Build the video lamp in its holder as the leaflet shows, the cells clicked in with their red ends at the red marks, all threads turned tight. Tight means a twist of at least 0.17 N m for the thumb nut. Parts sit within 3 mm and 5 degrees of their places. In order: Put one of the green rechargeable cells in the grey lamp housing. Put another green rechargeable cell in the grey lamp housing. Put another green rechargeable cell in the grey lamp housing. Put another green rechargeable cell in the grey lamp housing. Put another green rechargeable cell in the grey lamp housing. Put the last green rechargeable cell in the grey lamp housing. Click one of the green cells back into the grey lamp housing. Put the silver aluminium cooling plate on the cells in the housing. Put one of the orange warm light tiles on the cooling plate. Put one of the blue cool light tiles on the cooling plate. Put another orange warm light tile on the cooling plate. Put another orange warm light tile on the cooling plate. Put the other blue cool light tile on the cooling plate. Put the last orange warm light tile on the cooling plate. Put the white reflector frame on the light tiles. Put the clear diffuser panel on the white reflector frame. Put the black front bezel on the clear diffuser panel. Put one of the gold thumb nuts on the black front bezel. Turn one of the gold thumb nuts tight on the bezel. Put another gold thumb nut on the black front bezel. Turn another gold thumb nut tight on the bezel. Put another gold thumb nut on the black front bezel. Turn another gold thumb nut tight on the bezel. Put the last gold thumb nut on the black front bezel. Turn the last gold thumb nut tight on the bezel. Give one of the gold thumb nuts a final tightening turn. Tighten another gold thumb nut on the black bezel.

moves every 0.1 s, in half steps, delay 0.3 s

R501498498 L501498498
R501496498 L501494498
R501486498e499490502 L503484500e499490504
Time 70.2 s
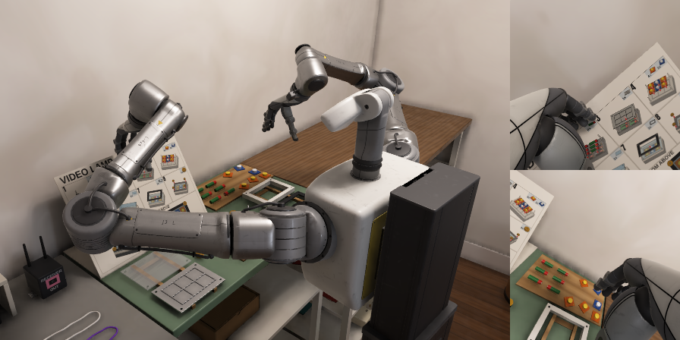C526 R522636594500600500432500573104t509490633i525612635m507613635r489613631e610606620 L420636542500600500568500427104t509510633i525388635m506387635r489387631e419626446

R503472497e499476502 L504472498e500476503
R503460497e499464502 L503460497e500464503
R503450497e497460500 L503450497e500458506
R501450498e497460500 L501450498e499458507
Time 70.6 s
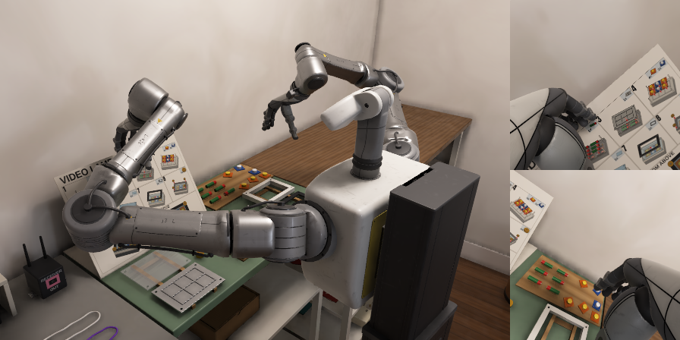C526 R521633594500600500432500573104t509490633i525612635m507613635r489613631e610603620 L420633543500600500568500427104t509510633i525388635m506387635r489387631e419623446

R503456500e497462500 L501456498e500462506
R503460500e499462502 L501458498e499462504
R501458498e499460502 L501458498e499460504
R501456498e497460500 L503458500e499460504
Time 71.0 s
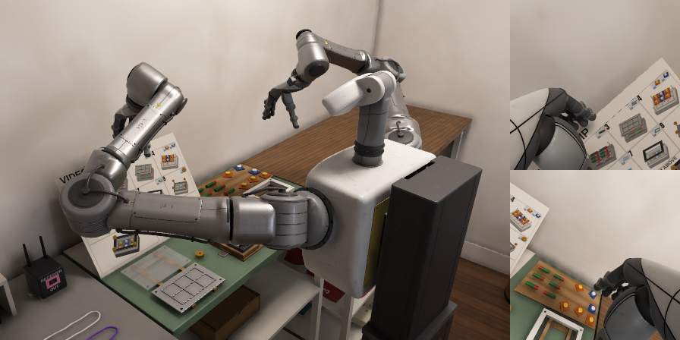C526 R522623594500600500432500573104t509490633i525612635m507613635r489613631e610594620 L420623542500600500568500427104t509510633i525388635m506387635r489387631e419614446

R503456497e497462500 L503458497e499462504
R503460497e497464500 L501460498e499464504
R501460498e496464502 L501460498e499464504
R501458498e497462503 L501456498e499460504
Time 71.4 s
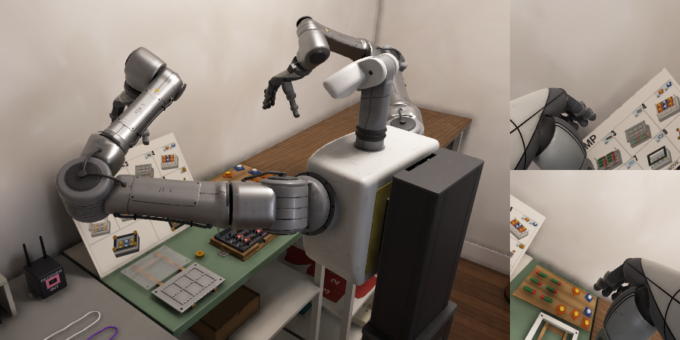C526 R522614594500600500432500573104t509490633i525612635m507613635r489613631e610585620 L420614542500600500568500427104t509510633i525388635m506387635r489387631e419605446

R501454498e499458502 L504452498e499456504
R503458497e499460502 L504456498e500460503
R504458498e499462502 L503458497e500462503
R503462500e499462502 L501462498e500462503
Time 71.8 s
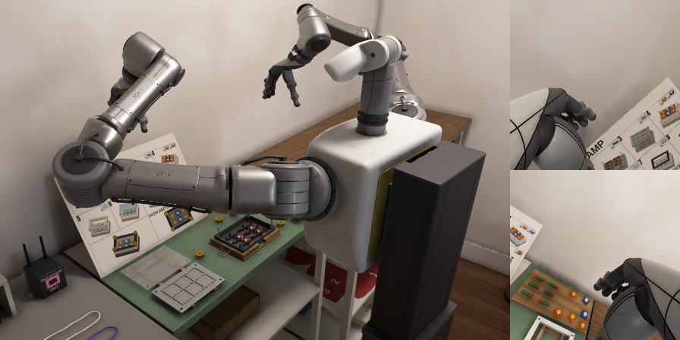C526 R521605594500600500432500573104t509490633i525612635m507613635r489613631e610576620 L420605543500600500568500427104t509510633i525388635m506387635r489387631e419596446

R501470498e499466502 L501470498e499468502
R501484498e499482502 L501484498e499482502
hold
hold
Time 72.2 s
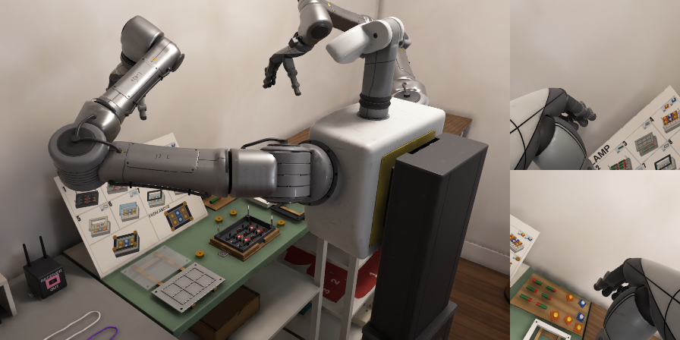C526 R522597594500600500432500573104t509490633i525612635m507613635r489613631e610568620 L420597542500600500568500427104t509510633i525388635m506387635r489387631e419588446

hold
hold
hold
B496497504
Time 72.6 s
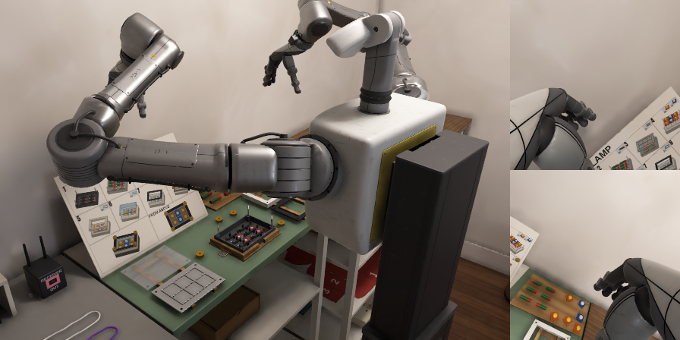C526 R521597594500600500432500573104t509490633i525612635m507613635r489613631e610567620 L419597543500600500568500427104t509510633i525388635m506387635r489387631e419587446

B485490515
B471481528
B463475537
B462475537
B468479530
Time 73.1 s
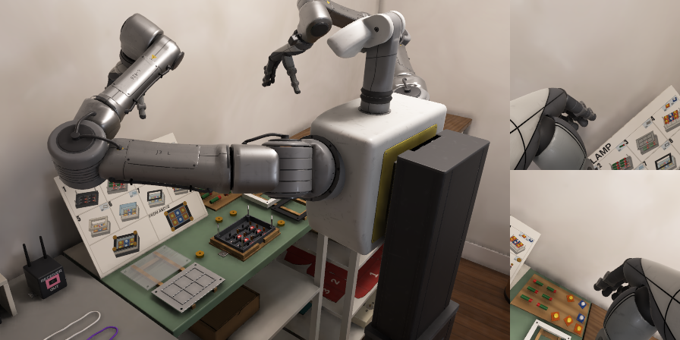C526 R521598592501600500430501571104t509490633i525612635m507613635r489613631e611567620 L421598538501600499570499429104t509510633i525388635m506387635r489387631e427587437

B480487518
hold
hold
hold
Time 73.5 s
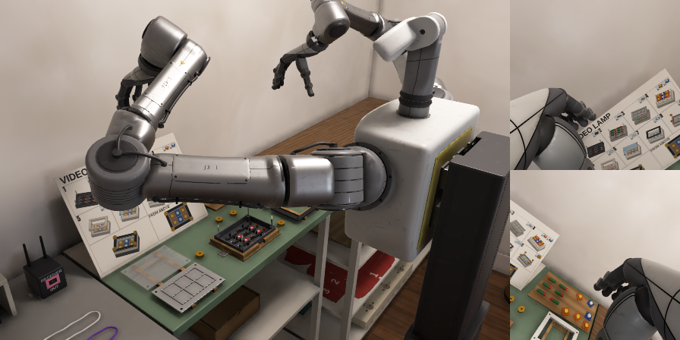C526 R531596581499600500423499564104t509490633i525612635m507613635r489613631e613567620 L436595517499600500577501436104t509510633i525388635m506387635r489387631e447587422

hold
hold
hold
hold
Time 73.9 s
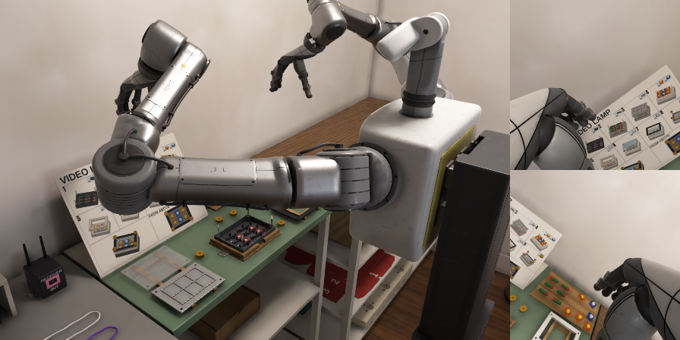C526 R527598583501600499423501564104t509490633i525612635m507613635r489613631e613567620 L432598519501600499577499436104t509510633i525388635m506387635r489387631e446587422

hold
hold
hold
hold
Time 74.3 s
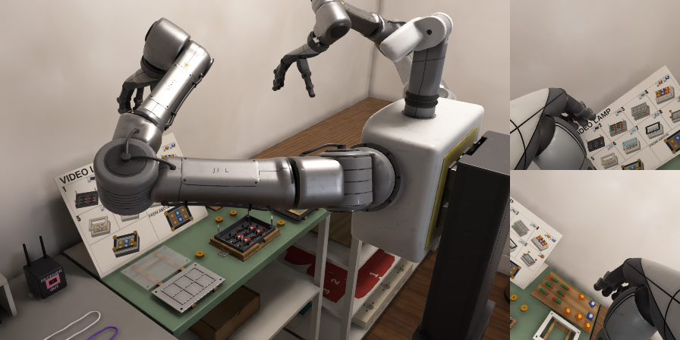C526 R529597581500600500423500564104t509490633i525612635m507613635r489613631e613567620 L435596517500600500577500436104t509510633i525388635m506387635r489387631e447587422

Ri499500500m500493500r500498500
Ri496500500m499472494r499479500
Ri493500500m499446474r499445485
Ri493500499m500446451r500438458
